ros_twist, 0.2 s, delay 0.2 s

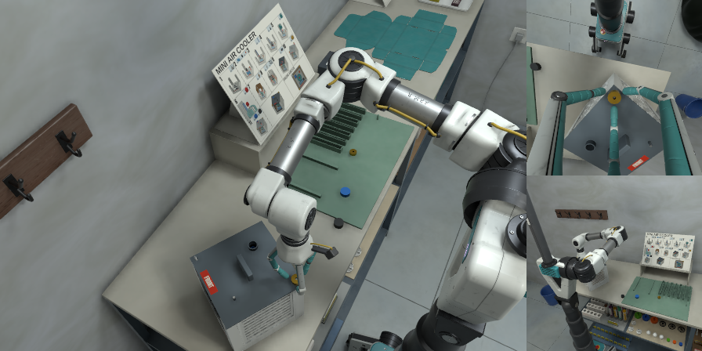R 366 90 226, 0 0 -100, 34 94 0, 38, tips 0 -26 200, 22 13 200, -22 12 199. Base. Camera 146 506 1217, 36 -52 -78, -87 -49 -7

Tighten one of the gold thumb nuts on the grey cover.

twist: {linear: {x: 0.001, y: 0.002, z: -0.005}, angular: {x: 0.00, y: 0.00, z: 0.00}}
gripper: {position: 0.028}
thumb: {thumb_x: 0.000, thumb_y: 0.020, thumb_z: 0.000}
index: {index_x: -0.019, index_y: -0.010, index_z: 0.000}
middle: {middle_x: 0.017, middle_y: -0.008, middle_z: 0.004}
cmd_vel: {linear: {x: 0.000, y: 0.000}, angular: {z: 0.00}}
